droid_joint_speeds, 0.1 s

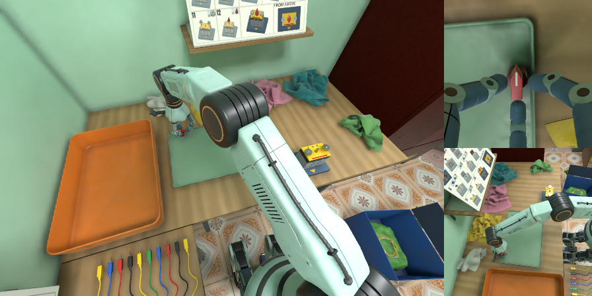R joints -25 51 54 -5 66 57, 576 279 35, -1 0 -100, 86 -50 -1, 26, tips 0 -21 147, 18 10 146, -18 11 147. Torso joints 196. Base. Camera 47 197 633, 55 -10 -83, -18 -98 0

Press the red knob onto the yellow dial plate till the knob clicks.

[0.00, 0.01, -0.01, 0.00, 0.00, 0.00, 0.81, 0.000, 0.000, 0.000, 0.000, 0.000, 0.000, 0.000, 0.000, 0.000, 0.000, 0.000, 0.000, 0.00]
